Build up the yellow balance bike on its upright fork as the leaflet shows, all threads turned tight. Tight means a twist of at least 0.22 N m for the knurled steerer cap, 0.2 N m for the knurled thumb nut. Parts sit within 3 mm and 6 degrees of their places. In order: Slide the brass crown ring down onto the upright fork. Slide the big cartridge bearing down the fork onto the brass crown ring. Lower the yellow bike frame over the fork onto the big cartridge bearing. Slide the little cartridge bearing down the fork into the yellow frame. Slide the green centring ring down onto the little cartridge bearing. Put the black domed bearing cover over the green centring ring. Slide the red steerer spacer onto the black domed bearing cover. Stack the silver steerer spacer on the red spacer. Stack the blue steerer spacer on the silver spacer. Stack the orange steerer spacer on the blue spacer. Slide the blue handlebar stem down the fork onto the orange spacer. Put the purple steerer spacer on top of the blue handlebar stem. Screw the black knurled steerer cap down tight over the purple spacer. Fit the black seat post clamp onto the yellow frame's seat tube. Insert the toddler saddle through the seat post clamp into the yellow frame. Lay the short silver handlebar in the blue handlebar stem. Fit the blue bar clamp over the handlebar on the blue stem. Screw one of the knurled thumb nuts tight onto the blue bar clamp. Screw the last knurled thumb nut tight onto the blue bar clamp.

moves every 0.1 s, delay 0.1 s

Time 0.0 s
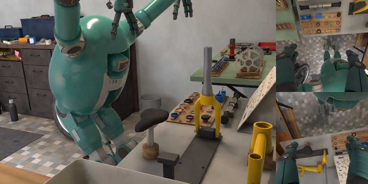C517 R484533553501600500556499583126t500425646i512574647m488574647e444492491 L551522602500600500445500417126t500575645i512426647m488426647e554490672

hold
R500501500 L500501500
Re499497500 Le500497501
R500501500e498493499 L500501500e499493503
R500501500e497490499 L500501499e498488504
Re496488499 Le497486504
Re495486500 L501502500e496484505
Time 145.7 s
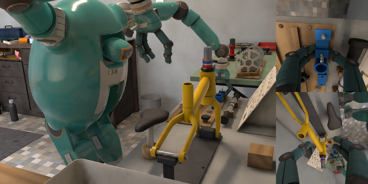C517 R512542465527593524434500575058t500462645i512537647m488537647e435493408 L602628618500600500589500454027t500522645i512478646m488478646e551517632

Lt500468483i500527489m500528488
hold
hold
L500488500
L500475500
L500465498
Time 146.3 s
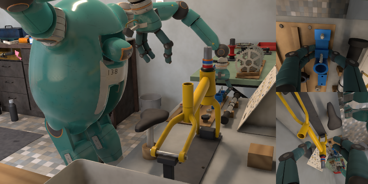C517 R512542465527593524434500575058t500462645i512537647m488537647e435493407 L602627618499600500589500454025t500521644i512478646m488478646e551516633

L498461494
L494459482
L490459469
L488459461
L487459460
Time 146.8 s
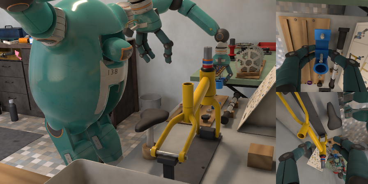C517 R512542465527593524434500575058t500462645i512537647m488537647e435493408 L600606610500600500589500454025t500521644i512478646m488478646e546504638

L486460460
L486460459500499501500
L487460459e503486494
L487460459e505487490
L486460459e506487489
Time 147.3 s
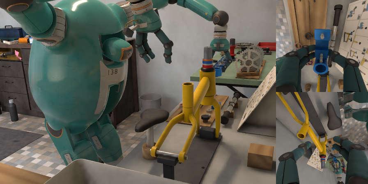C517 R512542465527593524434500575058t500462645i512537647m488537647e435493408 L592584588500600500589500455025t500521644i512478646m488478646e544496638

L486460459e508488486
L487460459500499500500e509487484
L486460459e510486480
L486460459e509485478
L487459459e510484475
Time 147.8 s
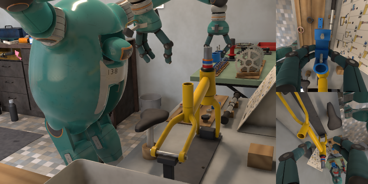C517 R512542465527593524434500575058t500462645i512537647m488537647e435493408 L583562566500600500590500456025t500521644i512478646m488478646e547489629

L487460460e509483472
L487460459
L487460459500499500500
L486461459
L486466457
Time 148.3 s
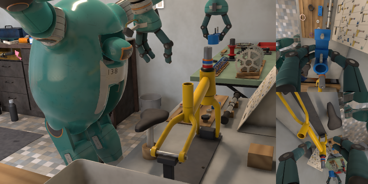C517 R512542465527593524434500575058t500462645i512537647m488537647e435493408 L575540543500600500590500457025t500521644i512478646m488478646e551480614

L485473453e503482458
L484490451
L485507455500499500500
L489515467
L495516482
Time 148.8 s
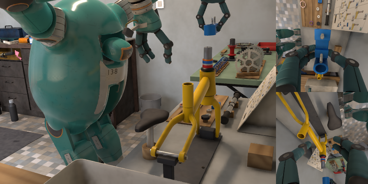C517 R512542465527593524434500575058t500462645i512537647m488537647e435493408 L566531518500600500591500458025t500521644i512478646m488478646e552473592

L498511493
hold
hold
hold
L499502500500500501500
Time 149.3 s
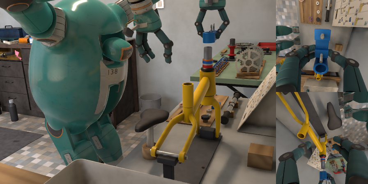C517 R512542465527593524434500575058t500462645i512537647m488537647e435493408 L564536514500600500591500458025t500521644i512478646m488478646e553475588

L499505500500500502500
L499507500500500502500
L499507500500500502500
L499507500
L500507500
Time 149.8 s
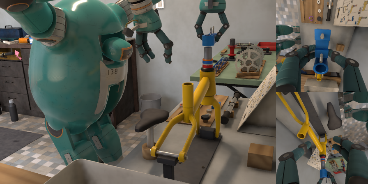C517 R512542465527593524434500575058t500462645i512537647m488537647e435493408 L564539514497600500591503458025t500521644i512478646m488478646e554477587

L500509501t500469484i500528488
L500511501
L500513500
L500514500
L500514500
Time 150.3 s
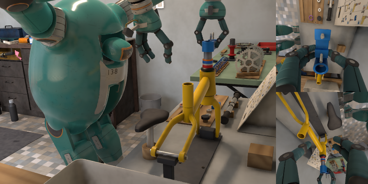C517 R512542465527593524434500575058t500462645i512537647m488537647e435493408 L564544514497600500591503458025t500521644i512478646m488478646e555479588

L500513500
L500508500
hold
hold
hold
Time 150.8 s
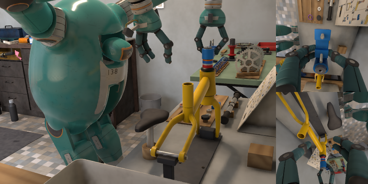C517 R512542465527593524434500575058t500462645i512537647m488537647e435493408 L564550514497600500591503458025t500521644i512478646m488478646e556481587

L500500500t500483494i500515495m500515495
Lt500499500i500501500m500501500
Lt500501500i500499500m500499500
Lt500502500i500497500m500497500
Lt500503500i500497500m500497500
Lt500507500i500494500m500493500
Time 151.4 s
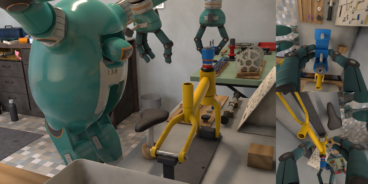C517 R512542465527593524434500575058t500462645i512537647m488537647e435493408 L564550514497600500591503458031t500524645i512475646m488476646e556481587

Lt500507500
Lt500506501i500496500
hold
Li500499500
L500494500i500499500
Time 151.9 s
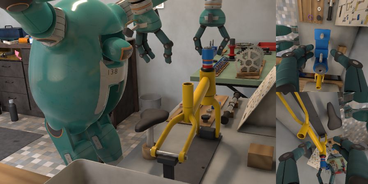C517 R512542465527593524434500575058t500462645i512537647m488537647e435493408 L564550514497600500591503458045t500531645i512470646m488469647e556481587

L500483500
L500473501t500497500i500501500m500502500e494487499
L500468503t500491498i500507499m500507499
L497468513t500497500i500502500m500502500
L490469529501499500500t500490498i500508499m500508499
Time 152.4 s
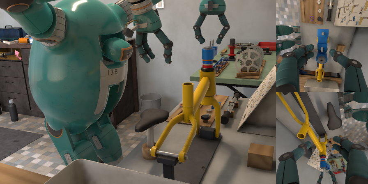C517 R512542465527593524434500575058t500462645i512537647m488537647e435493407 L564538515497600500591503458037t500527645i512473646m488472646e554477588

L485478542501498500500t500503501i500498501m500499501
L483492547500497500500
L485514541
L490537527501498500500m500498500e498512527
L494551517501498500500e502514515
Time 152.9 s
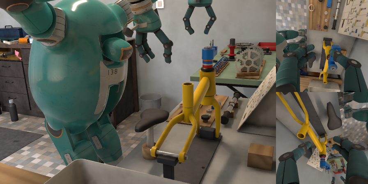C517 R512542465527593524434500575058t500462645i512537647m488537647e435493407 L557535536497600500592503461039t500528646i512472647m488473647e550475609

L495555513500498500500e505515510
L494556513500498500500
L495554513500498500500
L495554512500498500500
L495555512500498500500
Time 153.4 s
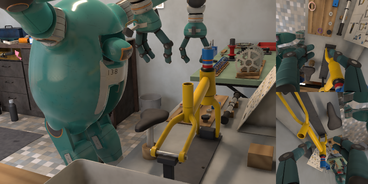C517 R512542465527593524434500575058t500462645i512537647m488537647e435493407 L554566544497600501594503465040t500529646i512472647m488472647e552484615

L495555512500498500500e508520499
L495555513500498500500e508520497
L495554512500498500500e509524496
L495554512500498500500e509526496
L496553511e508528494
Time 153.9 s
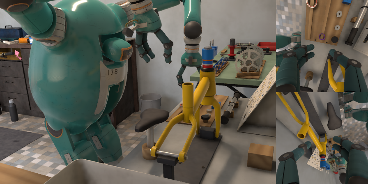C517 R512542465527593524434500575058t500462645i512537647m488537647e435493407 L552596551497600501595503468040t500529646i512472647m488472647e557496614

L497549509499498499500e507527493
L497543507
L497533504
L500518500500500500500
L500508500
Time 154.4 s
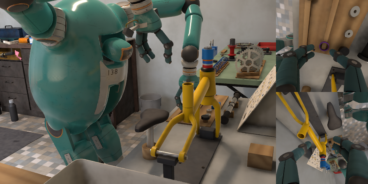C517 R512542465527593524434500575058t500462645i512537647m488537647e435493407 L550619555497600500595503470040t500529646i512472647m488472647e561510610

hold
hold
L503506498
L505512496
L504514496
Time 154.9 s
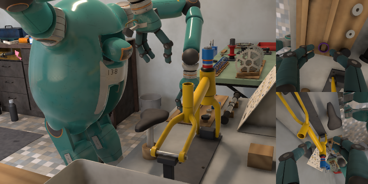C517 R512542465527593524434500575058t500462645i512537647m488537647e435493408 L551622554497600501595503470040t500529646i512472647m488472647e561512609

L502513498
L501512499
L500511500
L499507500
hold
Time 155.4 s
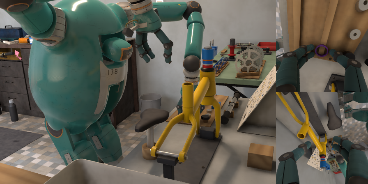C517 R512542465527593524434500575058t500462645i512537647m488537647e435493408 L551629553497600501595503470040t500529646i512472647m488472647e562518606

hold
Lt500496500i500505500m500505500
Lt500495500
Lt500495500i500505500m500505500
Lt500495500i500505500m500505500
Lt500495499i500504499m500504499
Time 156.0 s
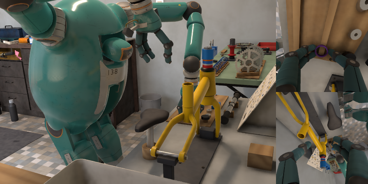C517 R512542465527593524434500575058t500462645i512537647m488537647e435493408 L551629553497600501595503470032t500525646i512476647m488476647e562518606

Lt500488496i500510497m500509497
Lt500481492i500515495m500514495
hold
Lt500481493i500516495m500515496
Lm500515495
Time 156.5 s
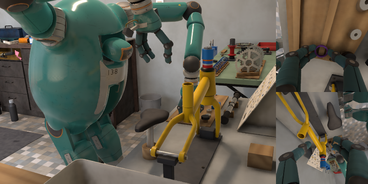C517 R512542465527593524434500575058t500462645i512537647m488537647e435493408 L551629553497600501595503470027t500522645i512477646m488478646e562518606

hold
hold
L500489500e499490501
L500477499e498481504
L499467496e497477505
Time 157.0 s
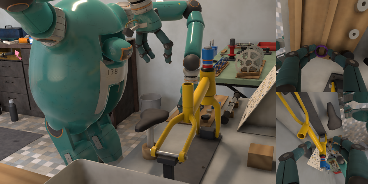C517 R512542465527593524434500575058t500462645i512537647m488537647e435493408 L552625553498600501595502470027t500522645i512478646m488479646e562517606

L496462492e497477504
L494456486e497475500
L493455482e498475496
L492454480e498475493
L491454480
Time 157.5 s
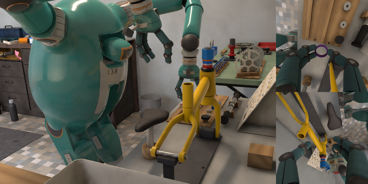C517 R512542465527593524434500575058t500462645i512537647m488537647e435493408 L549603546497600500596503471027t500522645i512478646m488479646e561503607

L491454480
L492455480
L492455479
L492454479e494475487
L492454480
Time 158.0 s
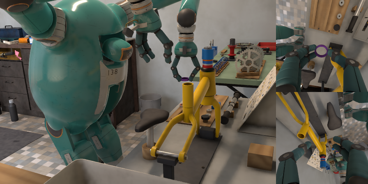C517 R512542465527593524434500575058t500462645i512537647m488537647e435493407 L544580536497600500596502471027t500522645i512478646m488479646e558491603

L491454480
L492455480
L492455479501501500500
L492454479
L493455479500500500500e490478484
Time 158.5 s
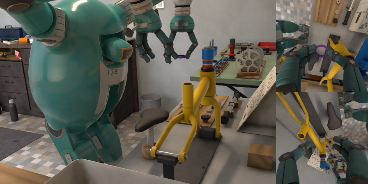C517 R512542465527593524434500575058t500462645i512537647m488537647e435493407 L538552524497600501595503470027t500522645i512478646m488479646e554478596

L499456477
L508462476
L524477475
L539493477
L545505481
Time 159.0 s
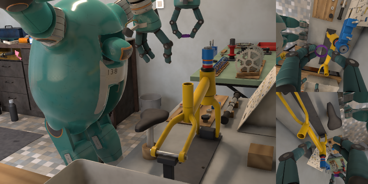C517 R512542465527593524434500575058t500462645i512537647m488537647e435493408 L543533511497600501595503470027t500522645i512478646m488479646e551471586

L543509484
L530513490
L517515494
L507510497
hold
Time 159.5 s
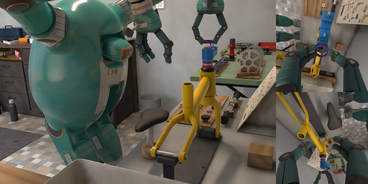C517 R512542465527593524434500575058t500462645i512537647m488537647e435493408 L560539504497600501595503470027t500522645i512478646m488479646e554478578

hold
hold
L499503500
L498507499
L498509500
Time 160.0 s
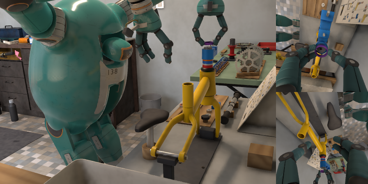C517 R512542465527593524434500575058t500462645i512537647m488537647e435493408 L560540504497600501596503470027t500522645i512478646m488479646e554478578

L499509500
hold
L500502500
hold
hold
R499497510499503501500 Lt500491497i500508498m500507498
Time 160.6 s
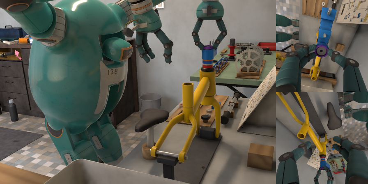C517 R512542465527593524434500575058t500462645i512537647m488537647e435493408 L559543504497600501595503470027t500522645i512478646m488479646e555479578

R497494521499506501500 Lt500499500i500501500m500501500
R496491533498509502500 Lt500501500i500498500m500498500
R495489541498511503500 Lt500502500i500497500m500497500
R494488543498512503500 Lt500503500i500496500m500496500
R494489540498512503500e534477523 Lt500506500i500494500m500494500
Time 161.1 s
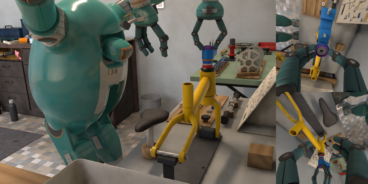C517 R511539475527594519442500581058t500462645i512537647m488537647e446488411 L559543504497600501595503470031t500524645i512476647m488477647e555479578

R496491532498509502500 Li500496500
R497494522499507502500 L500498500
R498498511 L500489501
L500478504t500499500i500501500m500501500
L497475521t500495499i500504499m500504499
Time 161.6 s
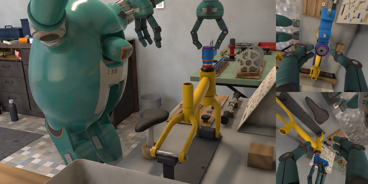C517 R509535493525596511457501590058t500462645i512537647m488537647e459480420 L559541504497600501595503470043t500530645i512471647m488471647e554479578

L494477540t500499500i500501500m500501500e493486540
L492481552
L491484555500500500500
L492487556
L493495555
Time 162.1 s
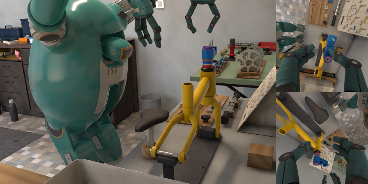C517 R509534493525596512457500590058t500462645i512537647m488537647e459480420 L557530525498600500596502471040t500529645i512472647m488472646e551473600

L497515546501500500500
L501536533
L505550517500500500500e501517516
L507556505e506515504
L508558500
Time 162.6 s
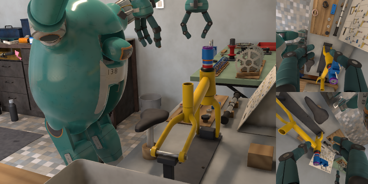C517 R509535493525596512457500590058t500462645i512537647m488537647e459480420 L557538546498600500596502471040t500529645i512472647m488472647e548480620

L508558498
L508557498
L508557499
L508557499e512519489
L508558499499500499500
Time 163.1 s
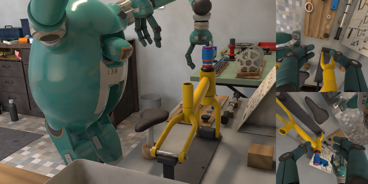C517 R509534493525596512457500590058t500462645i512537647m488537647e459480420 L561573546498600501595502470040t500529645i512472647m488472647e555491616

L508556499
L507557499
L507554499
L506550499e509526484
L503539499
